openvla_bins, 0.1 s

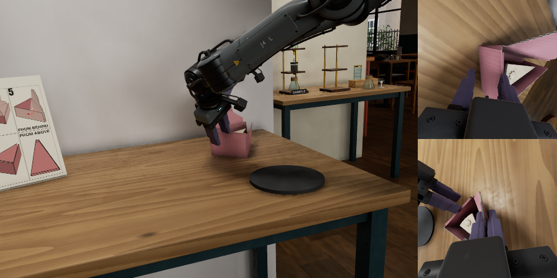R 38 -125 1118, -41 88 -24, -43 5 90, 7. L 32 -12 1003, 23 67 71, 58 -68 46, 40. Base. Camera 306, -6 -97 -24

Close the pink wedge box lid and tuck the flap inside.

128 129 128 133 131 131 20 128 128 128 128 128 128 106 128 128 128
